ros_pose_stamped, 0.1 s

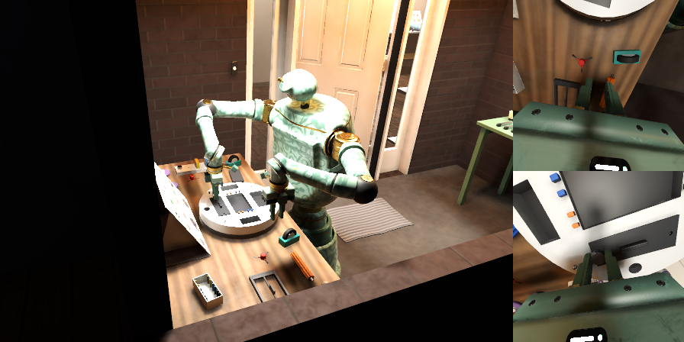R 485 -115 92, 0 0 -100, 34 94 0, 24. L 442 252 179, 0 0 -100, -97 25 0, 24. Base. Camera 1227 1141 1022, -53 -69 -49, -80 60 3
right_pose: {position: {x: 0.4854, y: -0.1145, z: 0.0919}, orientation: {x: 0.172, y: 0.985, z: 0.000, w: 0.001}}
right_gripper: {position: 0.0236}
left_pose: {position: {x: 0.4420, y: 0.2524, z: 0.1789}, orientation: {x: -0.611, y: 0.792, z: 0.002, w: 0.001}}
left_gripper: {position: 0.0238}
base: {forward: 0.0000, left: 0.0000, turn_left: 0.000}

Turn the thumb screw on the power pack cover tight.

right_pose: {position: {x: 0.4860, y: -0.1144, z: 0.0926}, orientation: {x: 0.265, y: 0.964, z: 0.000, w: 0.000}}
right_gripper: {position: 0.0157}
left_pose: {position: {x: 0.4419, y: 0.2523, z: 0.1789}, orientation: {x: -0.610, y: 0.792, z: 0.002, w: 0.001}}
